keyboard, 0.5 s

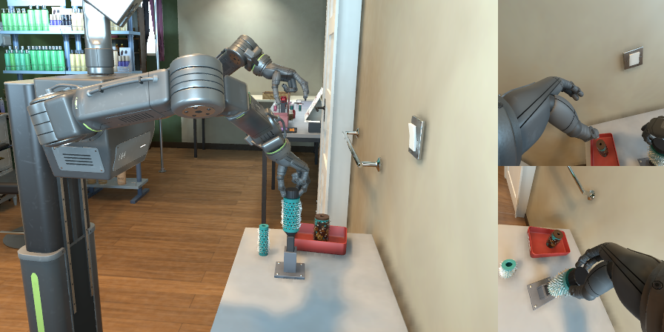R 111 346 1062, -2 100 -1, 88 2 47, 32, tips 11 17 104, 21 62 105, 4 61 105, -8 33 51, -18 33 46. L 121 122 1222, 27 88 -39, -96 24 -11, 64, tips 13 -1 104, 19 -78 105, 6 -78 105, -8 -34 55, -18 -33 50. Base. Camera 573, 0 25 97, 100 -1 0

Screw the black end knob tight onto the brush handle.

R> r1 s1 q53 thumb 1 0 0 middle 1 1 0 ring 0 0 1 little 0 0 1 L> x1
